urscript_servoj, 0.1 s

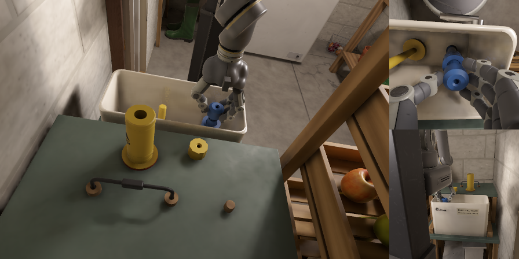R joints -18 44 -4 125 24 15 -123, 456 113 893, -2 5 -100, -28 96 5, 40, tips 0 -30 176, 30 22 177, 0 34 179, -30 22 177. Torso joints 909. Camera 980 145 1392, -64 -9 -76, -34 92 17
servoj([-0.3095, 0.7643, -0.0739, 2.1810, 0.4260, 0.2608, -2.1489])
rq_move(188)
set_thumb([0.000, -0.030, 0.176])
set_index([0.030, 0.022, 0.177])
set_middle([0.000, 0.034, 0.179])
set_ring([-0.030, 0.022, 0.177])
set_torso([0.909])

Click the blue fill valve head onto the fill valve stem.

servoj([-0.3009, 0.7807, -0.0651, 2.1742, 0.4291, 0.2472, -2.1481])
rq_move(213)
set_thumb([0.000, -0.022, 0.174])
set_index([0.030, 0.023, 0.177])
set_middle([0.000, 0.020, 0.176])
set_ring([-0.030, 0.023, 0.177])
